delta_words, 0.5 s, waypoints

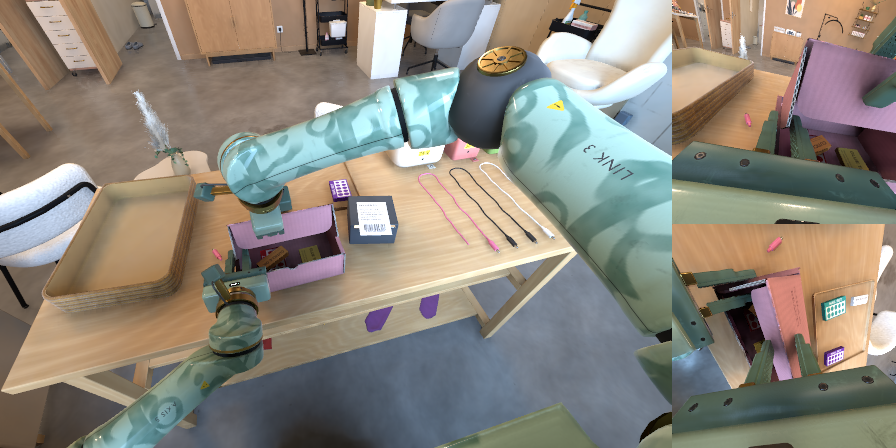R -133 411 388, -11 92 39, -27 -40 88, 30. L -207 484 359, -26 19 95, 97 2 26, 18. Base. Head -15 47. Camera 579, 0 73 68, 100 0 0

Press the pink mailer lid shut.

R right 3 down 12 near 9 tipaway 7 tipleft 2 close 1 L up 19 near 72 tipnear 4 cw 1 tipleft 2 B500500500 E500500
